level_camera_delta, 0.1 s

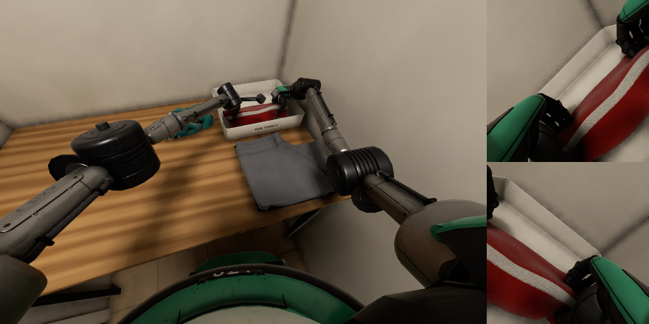R 162 465 640, -5 98 17, -27 -18 95, 44, tips 14 16 124, 20 75 125, 5 76 125, -13 73 122, -27 75 109. L -32 462 585, -2 98 19, 4 19 -98, 41, tips 13 -16 124, 21 -72 125, 4 -72 125, -12 -72 122, -28 -74 109. Base. Head -7 49. Camera 503, 1 82 58, 100 -1 0

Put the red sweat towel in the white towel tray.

R500499500500500500502t501500500i501502501m499502501r500504500l500505500 L500500499499500499509t501505500i500495500m500495500r500494500l500495500 B500500500
